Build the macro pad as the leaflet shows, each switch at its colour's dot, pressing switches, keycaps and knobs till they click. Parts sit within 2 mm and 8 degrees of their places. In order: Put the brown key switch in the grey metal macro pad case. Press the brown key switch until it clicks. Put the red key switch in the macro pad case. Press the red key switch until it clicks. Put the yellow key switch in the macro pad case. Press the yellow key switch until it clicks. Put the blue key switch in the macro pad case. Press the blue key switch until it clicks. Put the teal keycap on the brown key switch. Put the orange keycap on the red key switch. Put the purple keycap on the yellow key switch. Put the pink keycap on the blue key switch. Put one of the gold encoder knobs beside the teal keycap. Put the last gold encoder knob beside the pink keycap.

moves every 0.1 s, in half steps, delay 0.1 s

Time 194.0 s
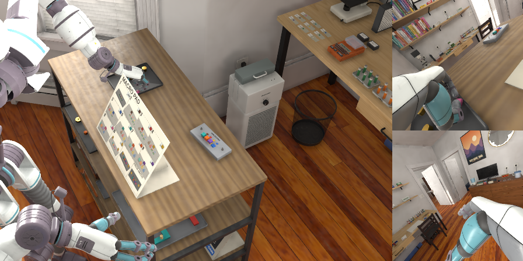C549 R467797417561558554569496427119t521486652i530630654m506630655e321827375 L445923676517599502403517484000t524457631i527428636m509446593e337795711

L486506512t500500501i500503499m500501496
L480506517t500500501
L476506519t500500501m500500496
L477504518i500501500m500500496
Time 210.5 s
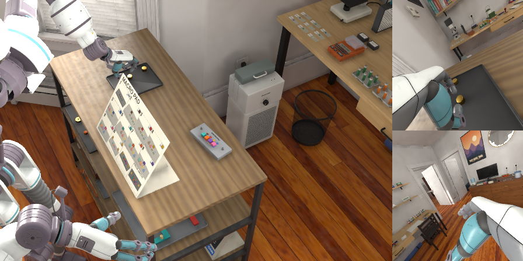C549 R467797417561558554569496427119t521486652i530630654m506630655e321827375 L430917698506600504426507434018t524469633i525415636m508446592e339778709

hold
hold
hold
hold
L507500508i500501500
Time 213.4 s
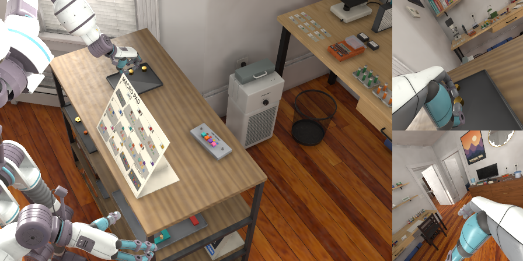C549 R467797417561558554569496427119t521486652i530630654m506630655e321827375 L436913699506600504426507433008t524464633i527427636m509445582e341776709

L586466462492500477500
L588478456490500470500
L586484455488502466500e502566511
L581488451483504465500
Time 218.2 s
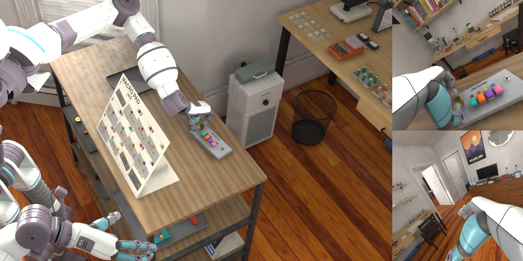C549 R467797417561558554569496427119t521486652i530630654m506630655e321827375 L517917617505600504425507434008t524464633i527427636m509445582e436812682

L501520498
L501522498m500500498
L501522498t501492497
hold
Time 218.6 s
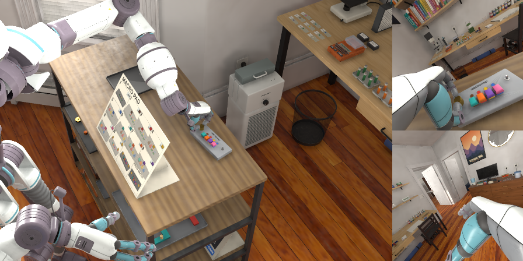C549 R466797417561558554569496427119t521486652i530630654m506630655e321827375 L517917617506600504426508434008t524463632i527426635m509444579e437811681

hold
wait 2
L503514500
L503508500
L503504500
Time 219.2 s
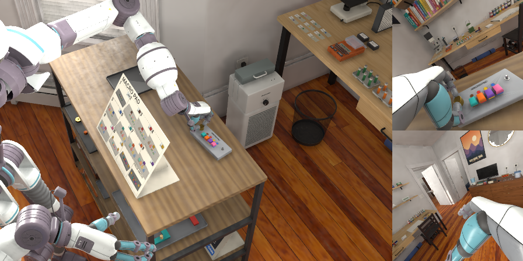C549 R467797417561558554569496427119t521486652i530630654m506630655e321827375 L517917617506600504425507434008t524463633i527426635m509444579e437812681

L503498500
hold
L501498498
hold
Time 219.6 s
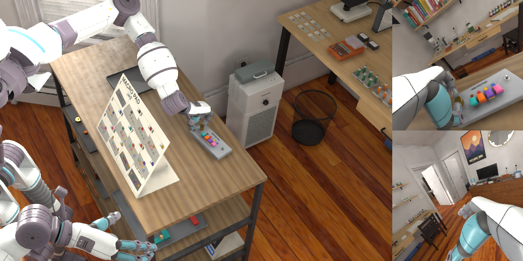C549 R467797417561558554569496427119t521486652i530630654m506630655e321827375 L517917617505600505425507434008t524464633i527427636m509444579e436811682

hold
hold
L501498498
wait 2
Lt501496498i501506497
Lt500500499i500501500
Lt500501500i500499500
Lt500501500
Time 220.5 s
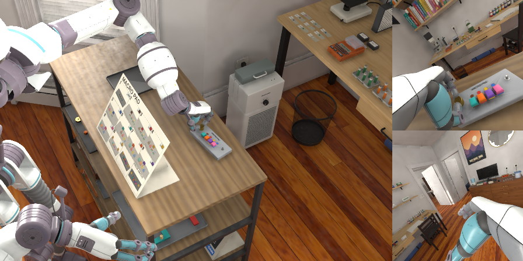C549 R467797417561558554569496427119t521486652i530630654m506630655e321827375 L517917617505600505425507434008t524464634i527427636m509444579e436811682

Lt500502500i500498500
Lt500502500i499495500m500501503
Lt500505500i499491499m500500507
Lt500506500i499491499m500500507
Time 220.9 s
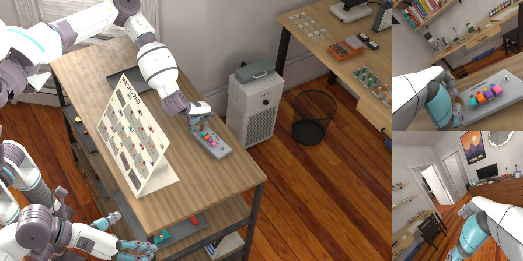C549 R467797417561558554569496427119t521486652i530630654m506630655e321827375 L517917617505600505425507434011t524466633i527424636m509445580e436811682

Lt500503500m500500508
Lm500500506
Lt501498500m500501505
L500500500
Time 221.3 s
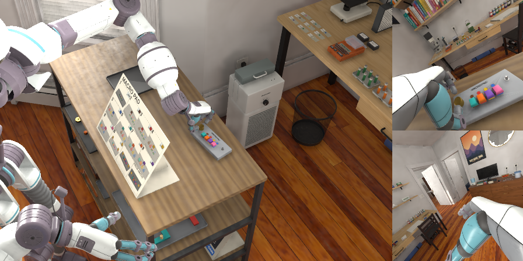C549 R467797417561558554569496427119t521486652i530630654m506630655e321827375 L517917617505600504425507434020t524471633i526415635m509445590e436811682

L500492500t500498500m500500502
L500482500
L499464504
L498448513
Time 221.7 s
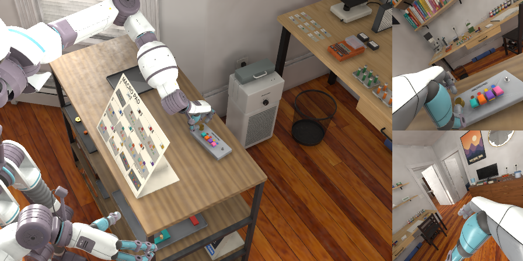C549 R467797417561558554569496427119t521486652i530630654m506630655e321827375 L517915617505600504425507434018t524469633i526415635m509446593e436811682

L491442533497498498500
L477452565492496494500
L464466588485494486500
L456480599477492480500
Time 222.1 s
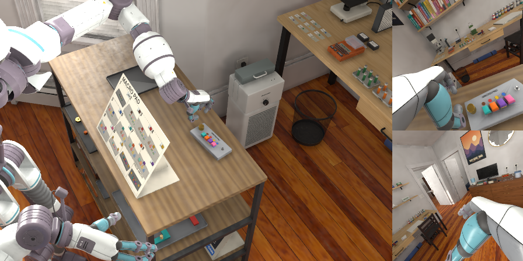C549 R467797417561558554569496427119t521486652i530630654m506630655e321827375 L515904624507600502427507433018t524469633i526415635m509445593e427807690

L452492599475492476500
L449498592475492474500
L447502588476490472500
L443504590479488472500e373486540
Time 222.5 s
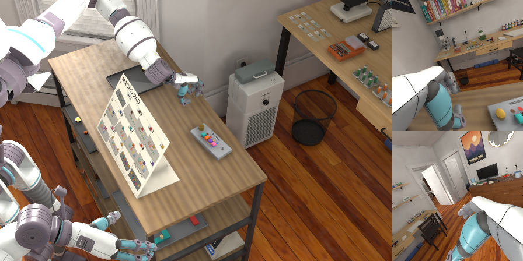C549 R467797417561558554569496428119t521486652i530630654m506630655e321827375 L508901641521597489431507428018t524469633i526415635m509445593e400804705

L439506592484488475500
L435506591487486480500
L432506591494486488500
L433506587499484494500
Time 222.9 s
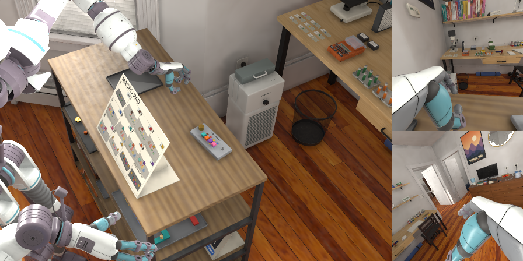C549 R467797417561558554569496427119t521486652i530630654m506630655e321827375 L495902662542588478440508420018t524469633i526415635m509445593e375801711

L431506583503484502500
L432506581507484508500e430484503
L433506580509484514500e443482500
L434506575513484522500e461476499
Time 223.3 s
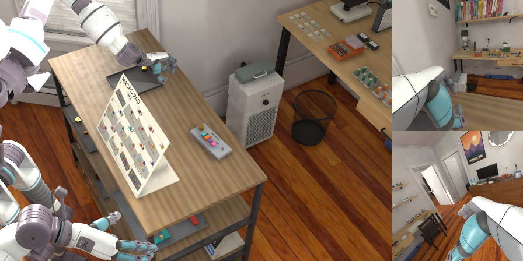C549 R467797417561558554569496427119t521486652i530630654m506630655e321827375 L480903681544588484450510414018t524469633i526415635m509445593e358797713

L436508569516486529500e480472497
L439508562515488534500e492476497
L437512561515488536500
L435516561514488535500
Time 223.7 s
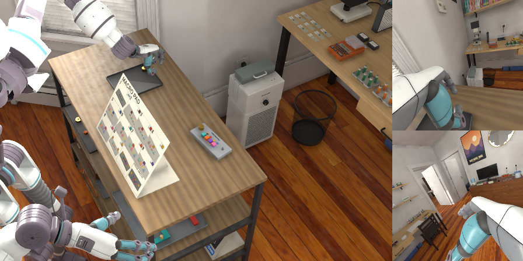C549 R467797417561558554569496427119t521486652i530630654m506630655e321827375 L465905696528596497457510410018t524469633i526415635m509445593e351791712

L434528555509490532500
L437540548506492525500
L451546533505494516500
L472546517e516510502
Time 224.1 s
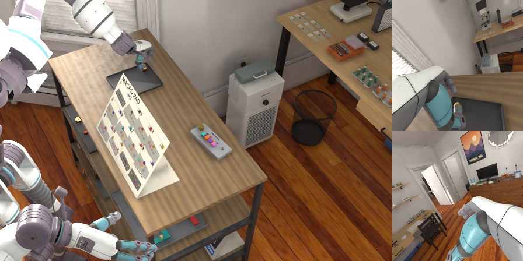C549 R467797417561558554569496427119t521486652i530630654m506630655e321827375 L451910708506600505462507408018t524469633i526415635m509445593e351787712

L490536507500498503500e516514502
L496522502e512510501
L498510499
hold
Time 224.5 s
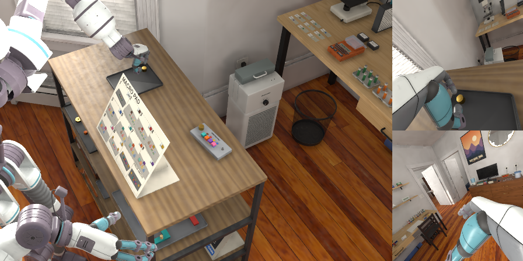C549 R467797417561558554569496427119t521486652i530630654m506630655e321827375 L447918711503600506463507407018t524469633i526415635m509445593e354789712

L500500500
hold
hold
hold
L506500509
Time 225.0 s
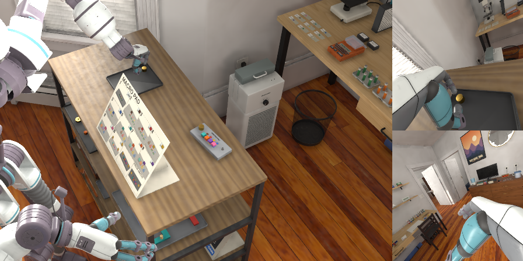C549 R467797417561558554569496427119t521486652i530630654m506630655e321827375 L446918711503600506463507407018t524469633i526415635m509445593e354789712

L508502519
L509514522
L506524515t500499500i500502500
L504522508t500496500i500505500
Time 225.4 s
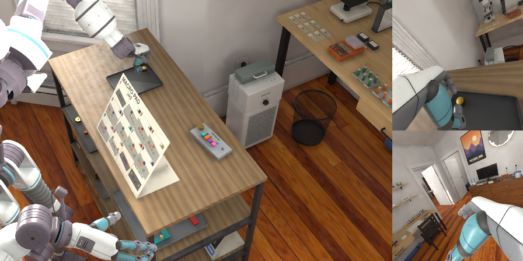C549 R467797417561558554569496427119t521486652i530630654m506630655e321827375 L448919713503600506463507407018t524469633i526415635m509445593e356789712

L502516504t500496500i500505500
L500508500t500496500i501505500
Li501505500
L500500500t500498500i501505500
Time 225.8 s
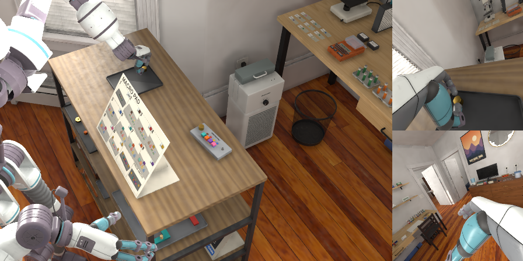C549 R467797417561558554569496427119t521486652i530630654m506630655e321827375 L448923715503600506463507407011t524465633i526421635m509445593e358790712

Lt500498500i500505500
Lt500501499i500501499
Lt500499498i500502498m500500498
Lt500498498m500501496
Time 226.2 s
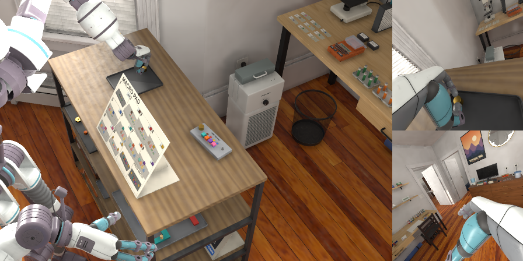C549 R467797417561558554569496427119t521486652i530630654m506630655e321827375 L448923715503600506463507407009t524464633i526424635m509445593e358790712

Lt500497499i500503499
Lm500500496
Lt500497499m500500496
Li501504499m500500496
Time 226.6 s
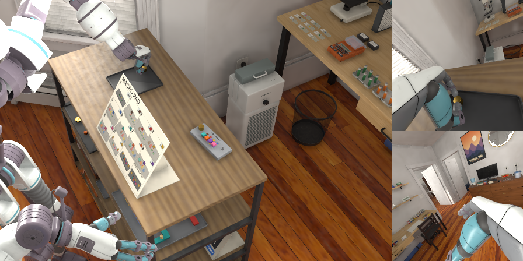C549 R467797417561558554569496427119t521486652i530630654m506630655e321827375 L448923715503600506463507407008t524463633i527425635m509446588e358790712

Lm500500496
L500498500
L500488500m500499497
L501476498
